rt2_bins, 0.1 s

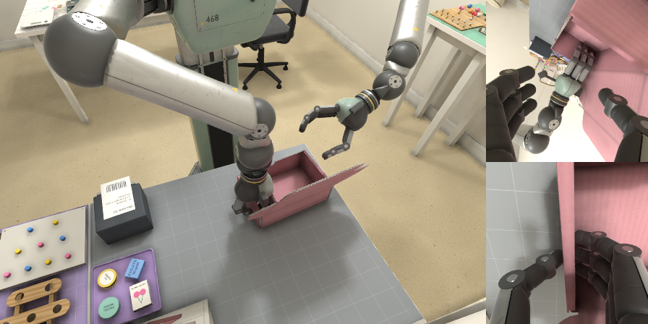R 513 -133 35, 0 -1 -100, 0 100 -1, 9, tips 0 -11 142, 23 17 146, 0 16 146, -23 15 146. L 463 82 151, 2 -91 -41, 90 19 -39, 78, tips 0 49 145, 23 -46 146, 0 -46 146, -23 -46 146. Base. Camera 846 -313 686, -58 27 -77, 45 89 -2

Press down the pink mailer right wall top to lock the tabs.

0 126 128 127 128 128 128 192 128 122 129 128 131 128 128 131 128 128 131 128 132 138 127 137 120 120 92 128 128 128 128 128 128 128 128 128 128 128 128 128 128 128
